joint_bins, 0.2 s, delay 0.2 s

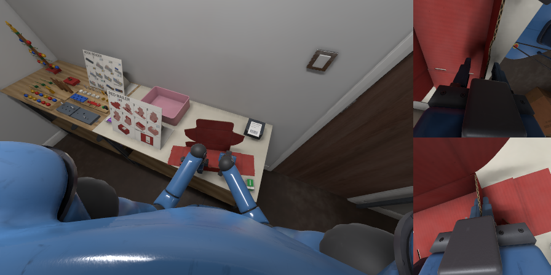R joints -31 -4 96 -26 -64 45, 497 -66 33, 61 -9 -79, -14 -99 1, 7. L joints -22 -4 106 0 -101 -68, 387 92 42, 2 -1 -100, -100 0 -2, 50. Torso joints 676. Base. Camera 96 10 849, 53 9 -84, 16 -99 0

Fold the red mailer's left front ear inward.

128 128 128 128 128 128 0 159 127 129 142 129 101 255 128 128 128 128
